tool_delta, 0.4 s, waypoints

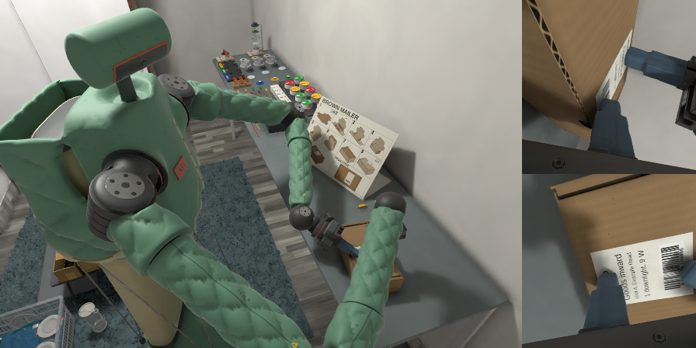R 347 902 642, 8 100 1, -99 8 -12, 0. L 261 905 636, 80 29 -52, 25 -96 -16, 0. Base. Camera 989, -4 65 76, 100 5 0

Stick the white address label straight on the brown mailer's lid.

R500481500501500500500 L500496501500500499500 B500500500
